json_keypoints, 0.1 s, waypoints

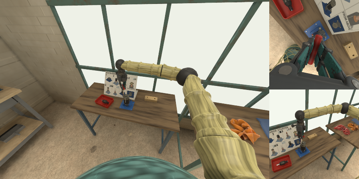R 826 35 273, 0 0 -100, 32 -95 0, 14. Camera 135 -9 818, 76 -8 -64, -10 -99 0
{"arm": {"points": [826.1, 34.4, 393.1, 820.4, 50.8, 273.1, 831.4, 18.7, 273.0]}}

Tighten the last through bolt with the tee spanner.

{"arm": {"points": [826.2, 34.1, 387.3, 821.7, 43.2, 267.3, 830.0, 25.0, 267.2]}}
